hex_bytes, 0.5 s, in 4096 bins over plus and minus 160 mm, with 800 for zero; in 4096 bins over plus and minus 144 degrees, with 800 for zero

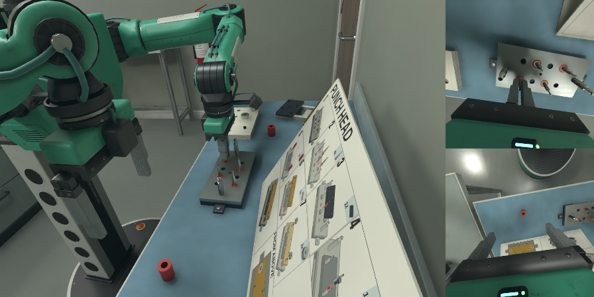R -173 241 286, 0 100 0, 26 0 97, 110. L -47 405 606, -1 100 0, -27 0 -96, 6. Base. Camera 454, -7 54 84, 99 13 0

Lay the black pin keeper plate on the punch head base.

8008008008008008000008007F67418027FE800D54800800800
